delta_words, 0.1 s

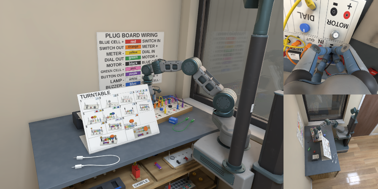R 46 542 1311, 0 100 0, -99 0 -11, 6, tips 0 -10 156, 13 0 157, 0 14 157, -12 0 157. Base. Camera 610, 1 33 94, 100 -2 0

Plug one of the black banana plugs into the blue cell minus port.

R right 1 down 9 tipaway 0 close 6t500528479i457500463m500456462r543500462 B500500500
